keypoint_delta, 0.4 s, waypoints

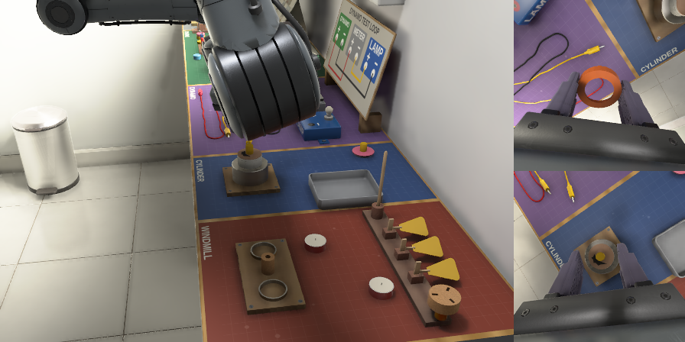R -22 436 959, 14 86 50, 96 0 -28, 50. L -48 411 1144, 0 100 0, -64 0 -77, 56. Base. Camera 566, -1 49 87, 100 2 0

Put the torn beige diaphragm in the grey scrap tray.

R501543508517499494482499504 L500500499507500509494500493 B500500500
